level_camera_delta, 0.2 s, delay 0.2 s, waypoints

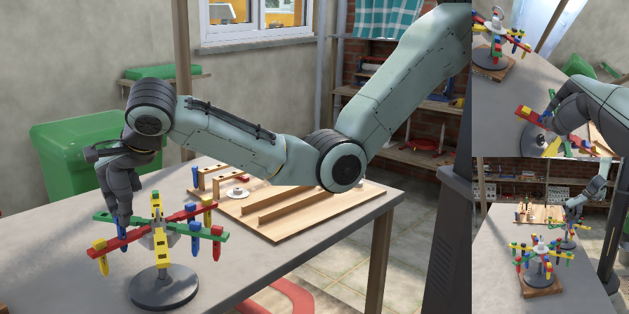R -224 376 719, -1 100 1, -62 -2 79, 1, tips 20 41 148, 21 69 150, 8 54 76, -13 52 67. Base. Camera 582, -1 34 94, 100 2 0

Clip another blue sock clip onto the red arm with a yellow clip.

R500529500500500500499t501505499i501495499m500500500r500499500 B500500500
